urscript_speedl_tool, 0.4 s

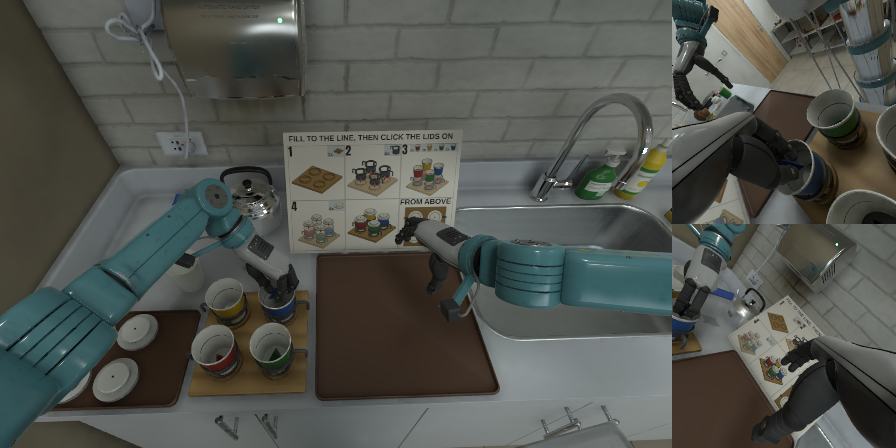R 145 474 350, -11 97 24, -39 -26 88, 88, tips 15 -5 124, 24 98 125, 6 98 125. L -122 568 350, 0 100 0, -95 0 30, 6, tips 15 -36 125, 25 -56 126, 6 -58 125. Base. Head -12 47. Camera 676, 0 73 68, 100 0 0

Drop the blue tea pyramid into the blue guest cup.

speedl(in_tool([0.000, 0.000, 0.000, 0.00, 0.00, 0.00]), a=5) # right
rq_move(22) # right
set_thumb([0.000, 0.000, 0.000]) # right
set_index([0.000, 0.000, 0.000]) # right
set_middle([0.000, 0.000, 0.000]) # right
speedl(in_tool([0.001, 0.000, 0.002, 0.00, 0.00, 0.00]), a=5) # left
rq_move(202) # left
set_thumb([-0.001, 0.018, 0.000]) # left
set_index([0.000, -0.023, 0.000]) # left
set_middle([0.000, -0.020, 0.002]) # left
set_base([0.000, 0.000, 0.000])
set_head([0.00, 0.00])
